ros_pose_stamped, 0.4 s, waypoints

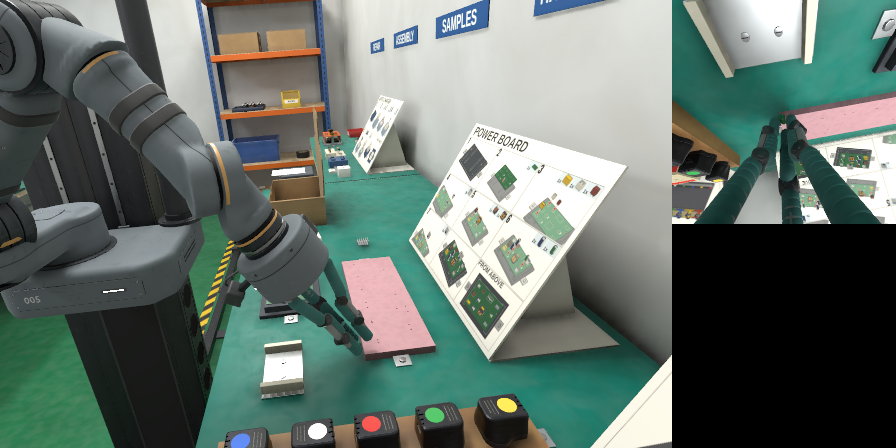R 311 491 39, -8 51 -86, -83 -50 -23, 13. Base. Camera 775 440 396, -93 7 -36, 10 99 -7
pose: {position: {x: 0.3111, y: 0.4912, z: 0.0389}, orientation: {x: -0.852, y: 0.449, z: 0.159, w: 0.217}}
gripper: {position: 0.0127}
base: {forward: 0.0000, left: 0.0000, turn_left: 0.000}

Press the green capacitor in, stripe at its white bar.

pose: {position: {x: 0.3169, y: 0.4987, z: 0.0373}, orientation: {x: -0.766, y: 0.604, z: 0.080, w: 0.202}}
gripper: {position: 0.0114}
base: {forward: -0.0001, left: 0.0000, turn_left: 0.000}
